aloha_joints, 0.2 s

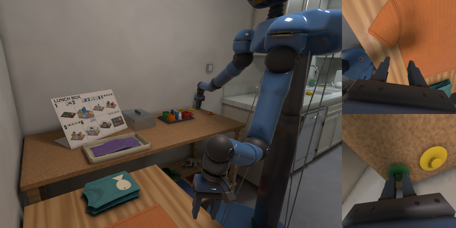R joints 76 52 32 0 -71 0, 237 -868 24, 5 -22 -97, 97 24 0, 19. L joints 46 15 102 5 -111 -128, 404 529 49, 12 1 -99, 99 10 12, 47. Torso joints 690. Base. Camera 516 1019 516, -1 -96 -29, -100 0 2
[0.809, 0.258, 1.774, 0.086, -1.935, -2.242, 0.50, 1.335, 0.911, 0.558, 0.000, -1.245, -0.004, 0.20, 0.690, 0.000, 0.000, 0.000]

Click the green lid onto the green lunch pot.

[0.810, 0.258, 1.773, 0.087, -1.935, -2.243, 0.50, 1.330, 0.859, 0.728, -0.001, -1.362, 0.001, 0.14, 0.690, 0.000, 0.000, 0.000]
